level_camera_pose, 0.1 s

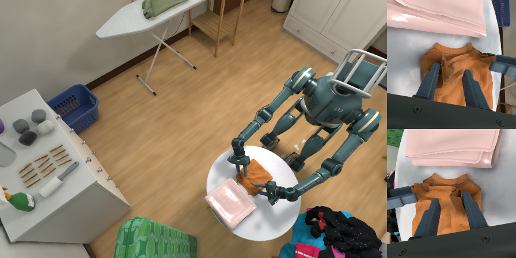R 340 1372 414, 21 68 -70, -73 59 35, 37. L 424 1377 322, -67 68 30, -25 -59 77, 37. Base. Camera 2134, 2 88 47, 100 -2 0
R585843354521568430427559535037 L606844330433568530475441577037 B500500500

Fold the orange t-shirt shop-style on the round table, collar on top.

R583843356520570431426557536039 L608844328435570529474443578039
